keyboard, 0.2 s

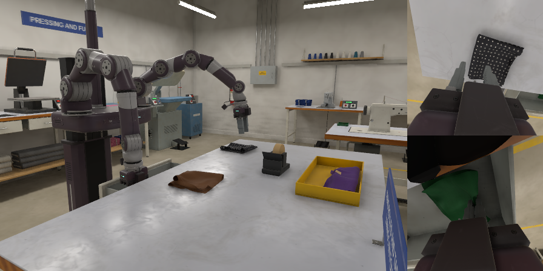R -258 440 1013, 1 100 4, -64 4 -77, 6. L 206 246 1434, 13 99 -4, -52 4 -85, 44. Base. Camera 1195, 0 19 98, 100 0 0

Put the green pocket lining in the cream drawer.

R> d1 f2 w1 z16
